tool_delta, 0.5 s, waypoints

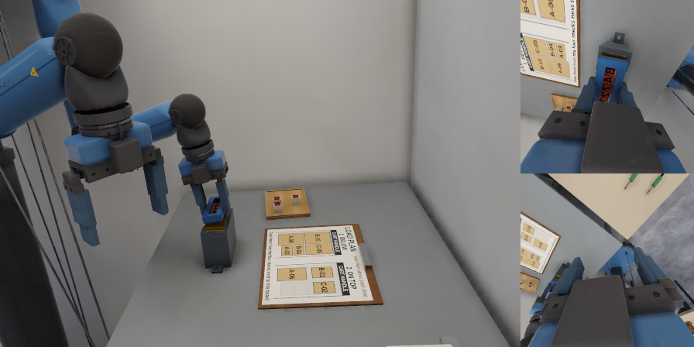R -203 263 548, 0 100 0, -70 0 -71, 94. L -139 435 928, 14 99 -1, -99 14 7, 41. Base. Camera 557, -3 36 93, 100 9 0

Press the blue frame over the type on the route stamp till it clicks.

R500500500 L501500511484500500490 B500500500
